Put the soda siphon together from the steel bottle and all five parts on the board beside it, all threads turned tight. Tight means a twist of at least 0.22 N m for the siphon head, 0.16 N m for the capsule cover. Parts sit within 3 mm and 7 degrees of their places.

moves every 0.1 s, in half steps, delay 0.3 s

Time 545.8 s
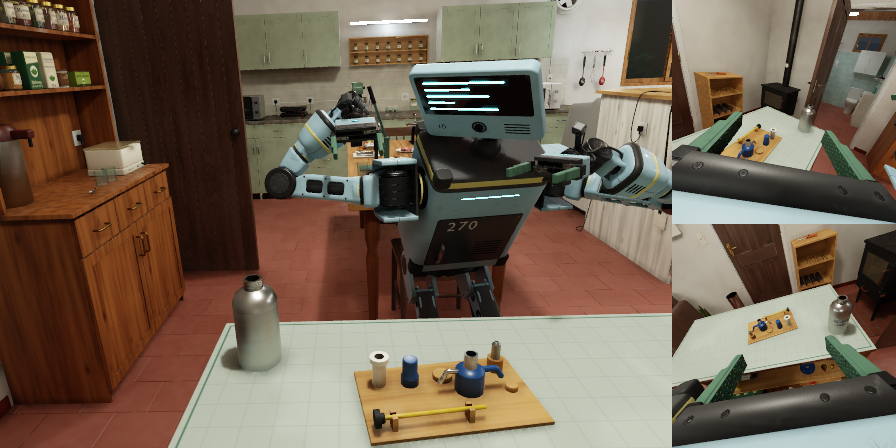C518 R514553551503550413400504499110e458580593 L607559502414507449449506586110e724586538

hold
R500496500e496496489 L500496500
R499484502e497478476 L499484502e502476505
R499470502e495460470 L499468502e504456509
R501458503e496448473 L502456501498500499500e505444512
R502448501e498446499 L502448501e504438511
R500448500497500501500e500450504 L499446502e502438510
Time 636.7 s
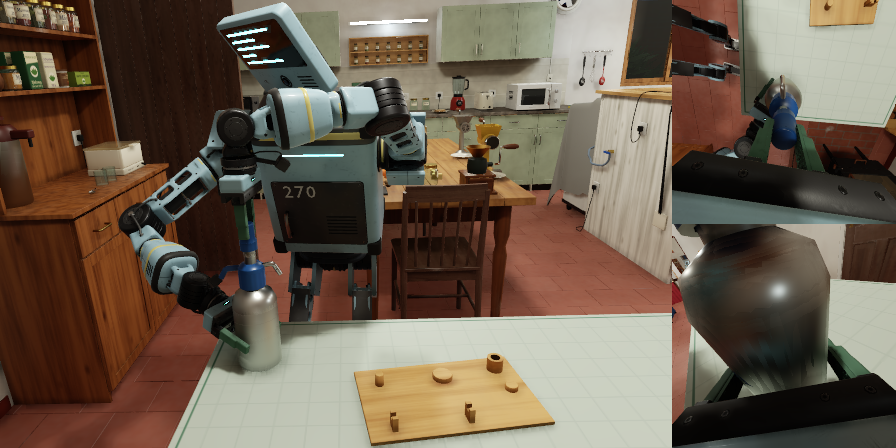C518 R460637471582530451449501414096e364596552 L453578472500600499486500401029e525519498

L500510500
L500508500
L500500500
hold
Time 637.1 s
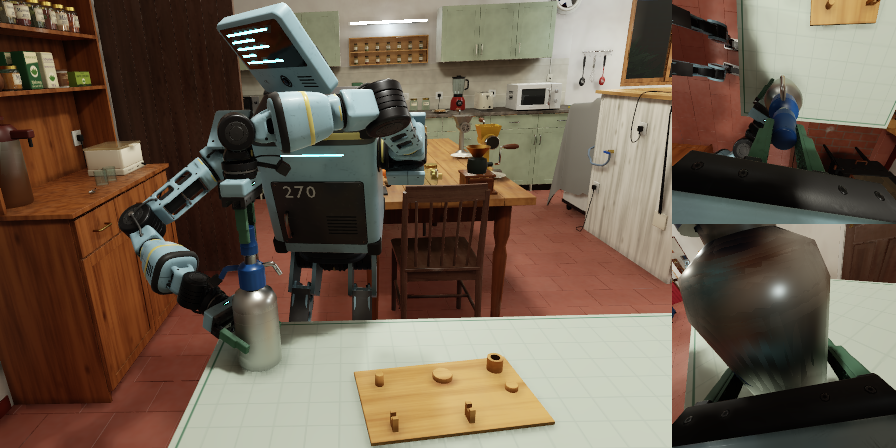C518 R460637471582530451449501414096e364596552 L453580472500600500486500401029e525519497

hold
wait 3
L500500500498524499500
L498500499498552499500
L500500500496580498500
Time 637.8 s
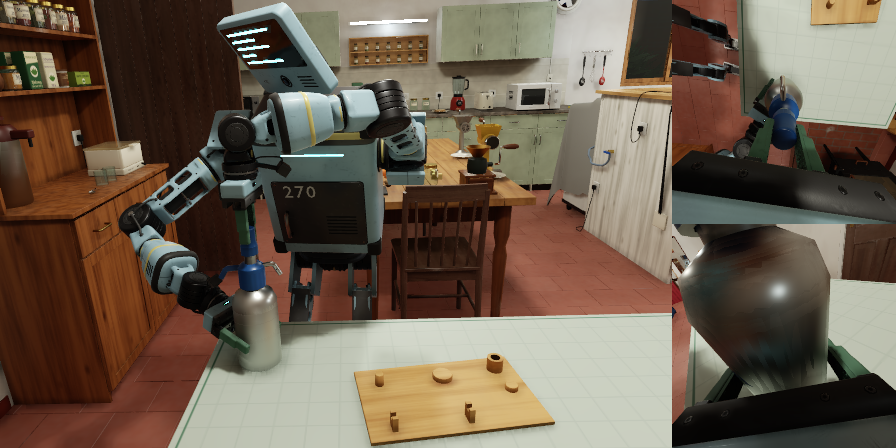C518 R460637471582530451449501414096e364596552 L453580472500600500486500401029e525520497

L500500500496602500500
L500500500497612501500
L498500499497614501500
L500500500497616501500
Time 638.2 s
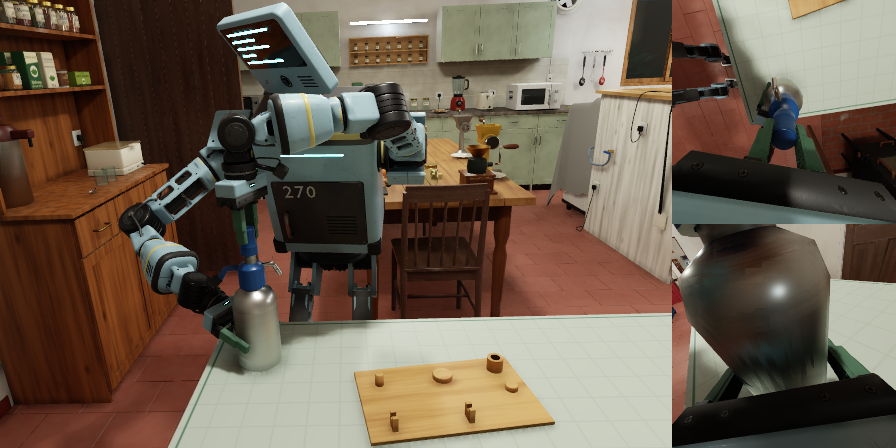C518 R460637471582530451449501414096e364596552 L453580472500600499452499412029e526521496

L500500500496616503500
L500500500498614504500
L498500499498614504500
L497500501498614504500
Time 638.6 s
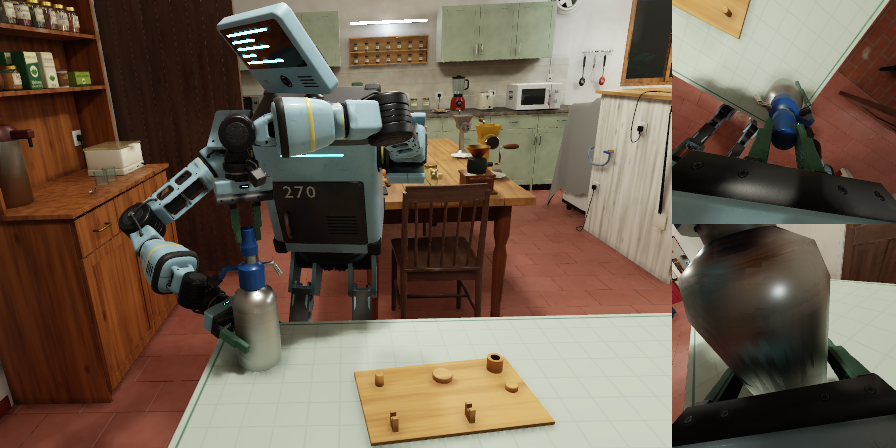C518 R460637471582530451449501414096e364596552 L453580472499600498402499478029e527525494

L499500502500616504500
L500500500501616503500
L500500500501614503500e505512496
L500500500501614503500
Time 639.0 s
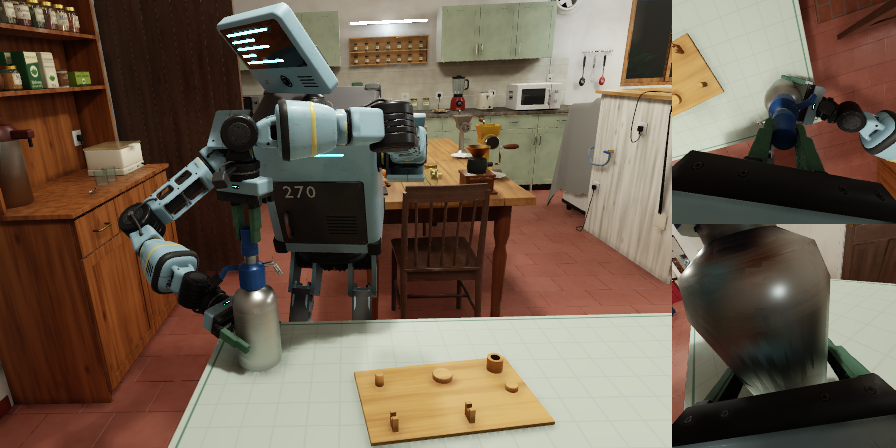C518 R460637471582530451449501414096e364595552 L453580472497600498426499568029e529530492

L499500502501616503500
L500500500502616501500
L500500500502614501500
L500500500502614501500
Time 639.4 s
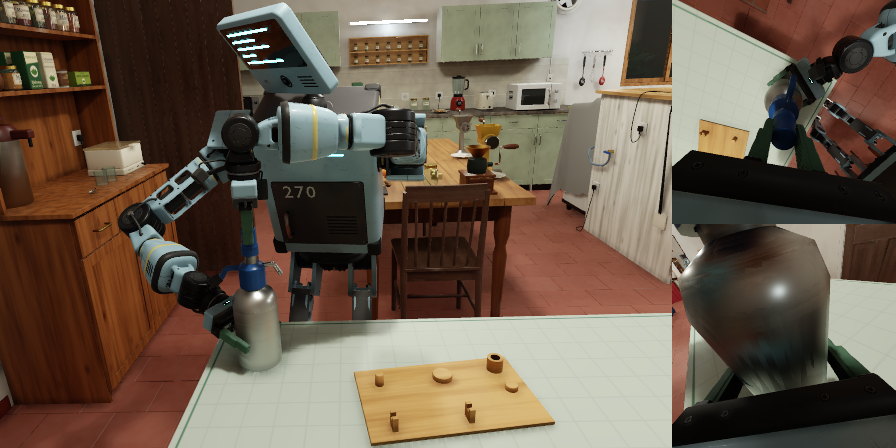C518 R460637471582530451449501414096e364595552 L453580472496600500493500600029e529532492

L500500500500616500500
L500500500500616500500
L501500498500614500500
L501500498500614500500
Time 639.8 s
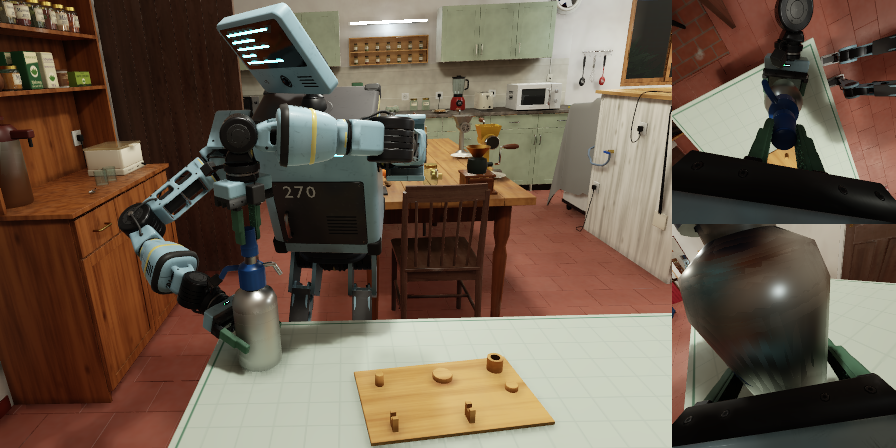C518 R460637471582530451449501414096e364596552 L453581472498600502578500562029e527536491

L500500500500616500500
L500502500499616502500
L498502499497612501500
L498500499498590499500
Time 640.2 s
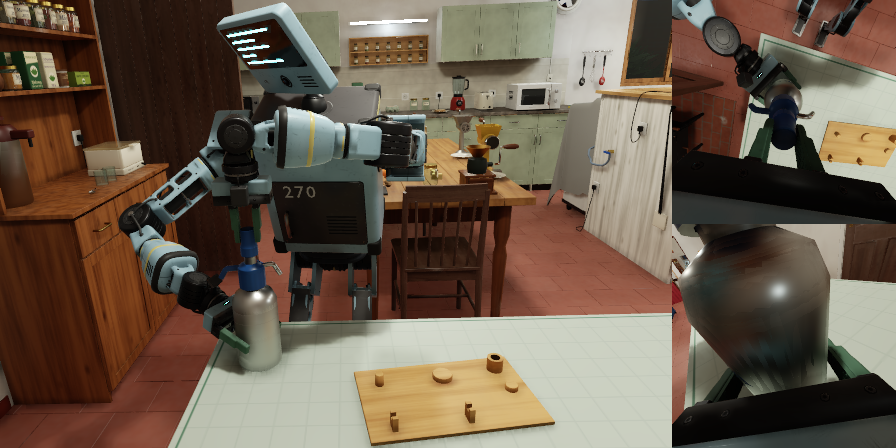C518 R460637471582530451449502414096e364596552 L453581472500600503600500492029e526537491

L498500499500566500500
L498500499499536502500
hold
hold
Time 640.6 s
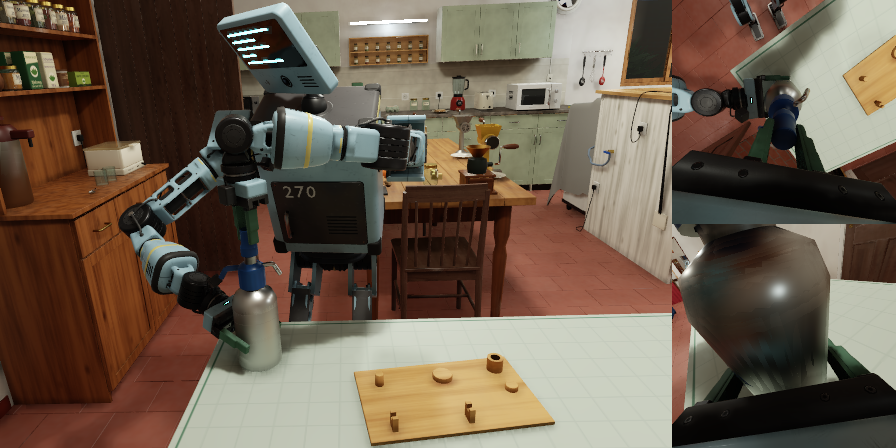C518 R460637471582530451449502414096e364596552 L453581472502600501565500424029e525538491

L498500499500500500513
hold
hold
hold
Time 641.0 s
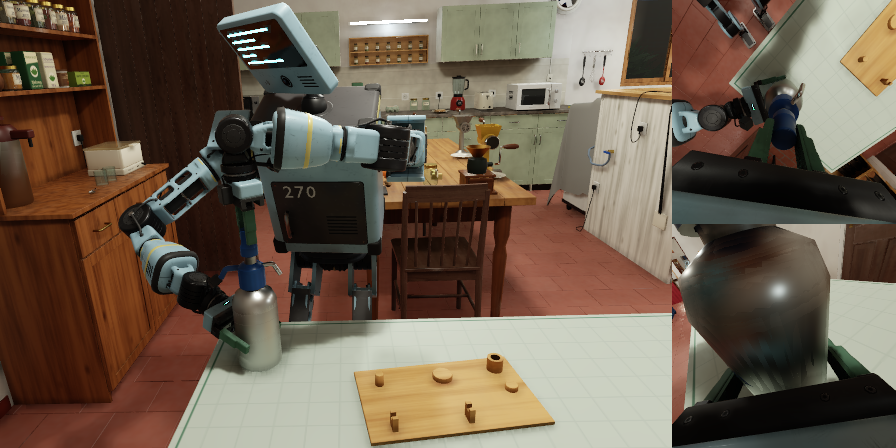C518 R460637471582530451449502414096e364596552 L453581472502600501552500414029e525539491

L502500501499496502500
L500500500500478500500
L500500500500454500500e504490502
L500500500498424499500
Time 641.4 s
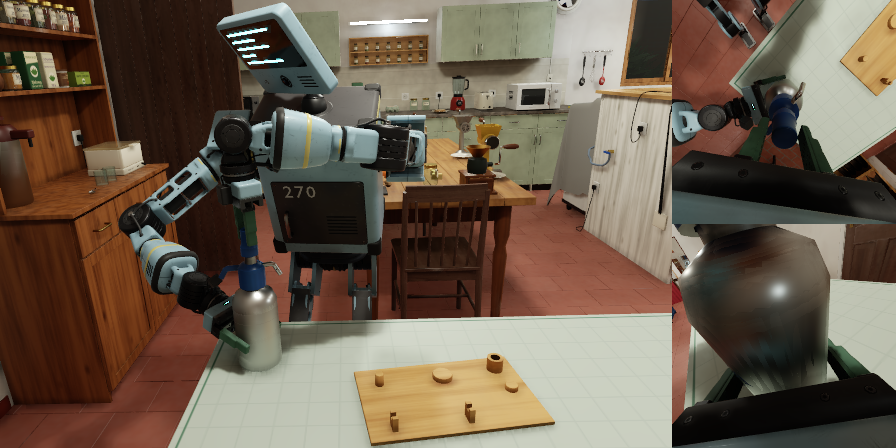C518 R460637471582530451449501414096e364596552 L453581472502600501552500414042e525539491

L500500500498402499500
L500500500498392499500
L500498500497390501500
L502500501497390501500
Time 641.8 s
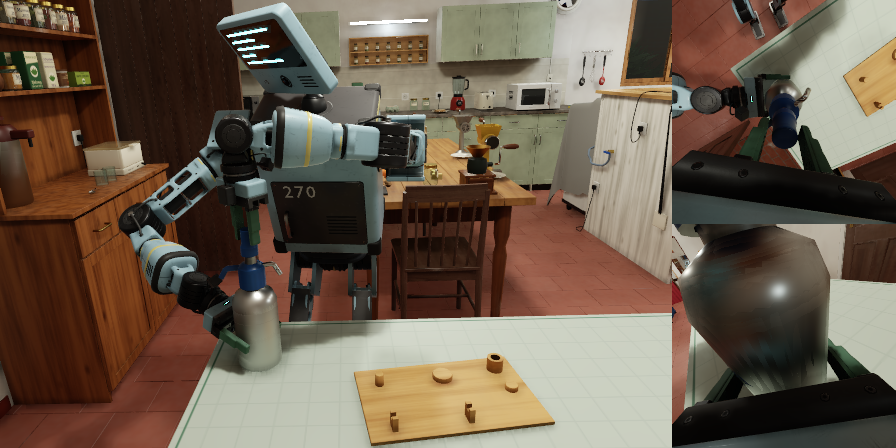C518 R460637471582530451449501414096e364596552 L453581472501600501583499444042e526537491

L502500501500390500500
L500500500500392500500
L500500500498392499500
L499500502498390499500
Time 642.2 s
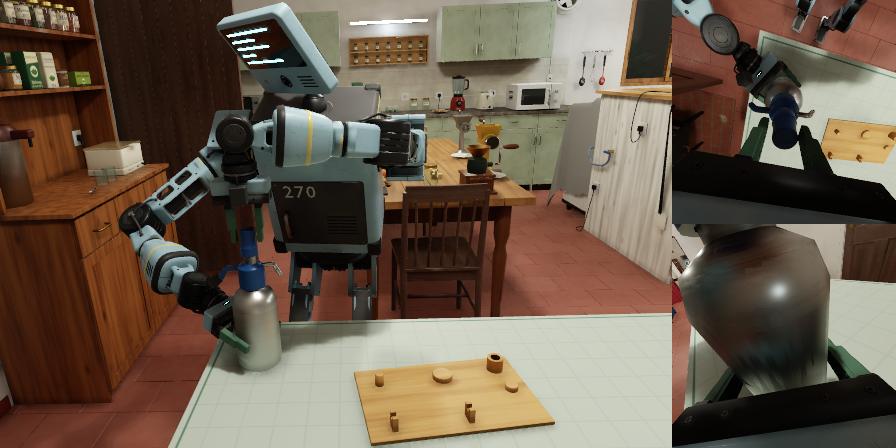C518 R460637471582530451449501414096e364596552 L453581472501600501599499512042e526536491

L499498502500390500500
L500498500500390500500e503484504
L501500498498390499500
L500500500498390499500
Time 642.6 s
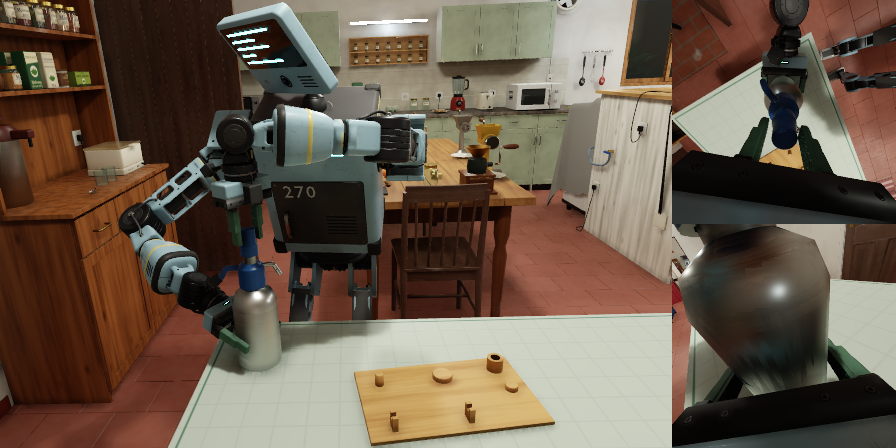C518 R460637471582530451449501414096e364596552 L453581472500600501559499581042e526535492

L499500502499392502500
L502498501500392500500
L502500501500390500500
L500500500500390500500
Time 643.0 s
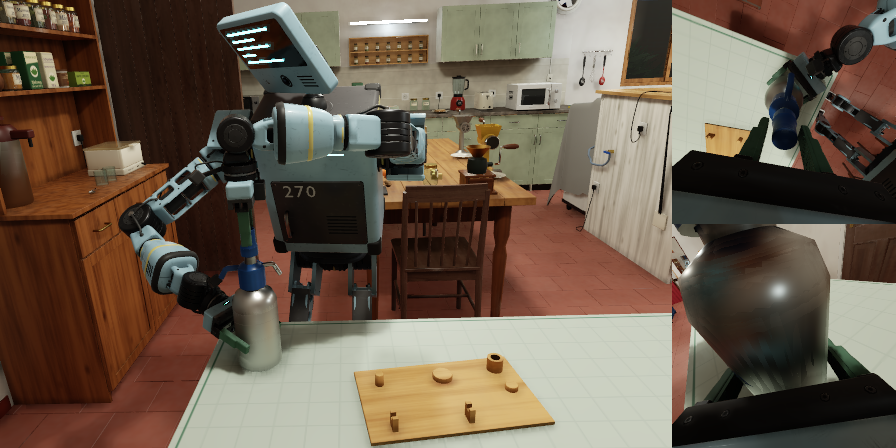C518 R460637471582530451449501414096e364596552 L453581472500600501480499598042e527532492

L500500500500390500500
L500498500500390500500
L500498500500394500500e500482504
L500500500500414500500
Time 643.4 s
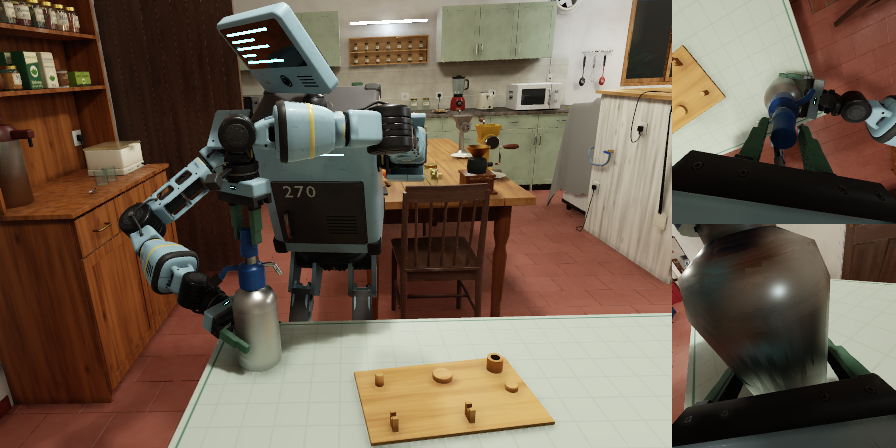C518 R460637471582530451449501414096e364596552 L453581472499600501415499553042e527530493

L500500500500438500474
L500500500500466500500
hold
hold
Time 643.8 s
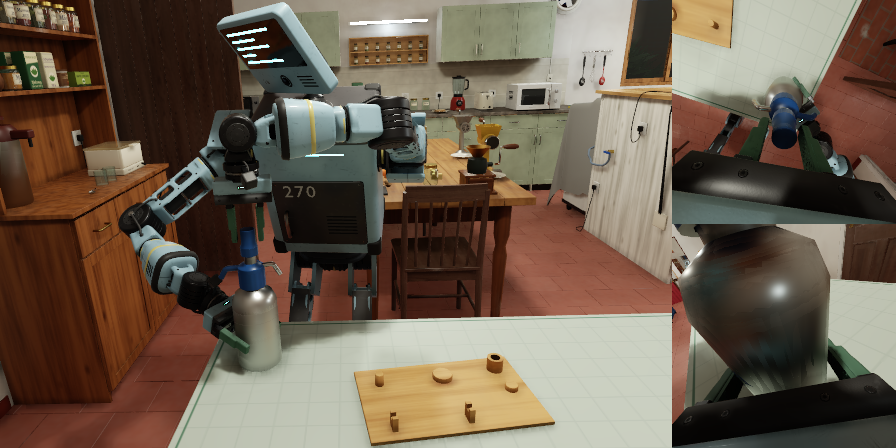C518 R460637471582530451449501414096e364596552 L453580472498600500403499475042e528526494

hold
hold
L502500501500522500500
L501500503500550500500
L500500500500580500500
